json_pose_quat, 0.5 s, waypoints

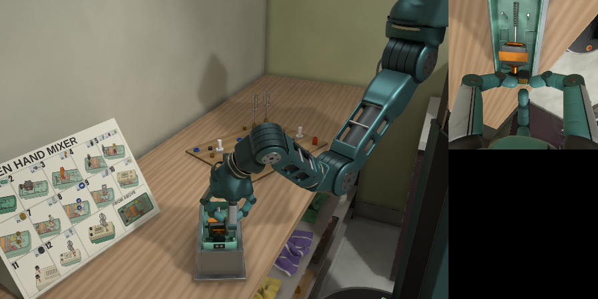R 525 254 130, 6 -7 -100, -91 40 -9, 17, tips 0 -19 137, 17 10 137, -10 6 132. Base. Camera 511 1020 702, 2 -89 -45, -100 -2 -1
{"arm": {"position": [0.525, 0.254, 0.130], "rotation": [0.009, -0.545, 0.837, -0.045], "gripper": 0.017, "thumb": [0.000, -0.019, 0.137], "index": [0.017, 0.010, 0.137], "middle": [-0.010, 0.006, 0.132]}, "base": [0.000, 0.000, 0.000]}

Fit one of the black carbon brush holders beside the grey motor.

{"arm": {"position": [0.525, 0.255, 0.113], "rotation": [0.008, -0.549, 0.835, -0.039], "gripper": 0.002, "thumb": [0.000, -0.015, 0.133], "index": [0.012, 0.002, 0.132]}}
